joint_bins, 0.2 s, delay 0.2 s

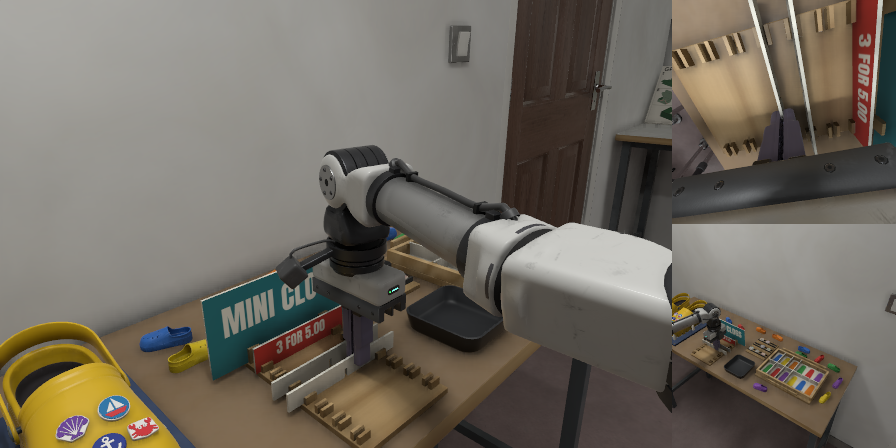R joints -42 77 84 81 -77 -94 -106, 831 15 32, 0 0 -100, 92 -38 0, 2. Torso joints 631. Base. Camera 632 492 385, 40 -85 -33, -91 -41 -3

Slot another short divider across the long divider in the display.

128 133 126 129 124 125 127 0 128 128 128 128
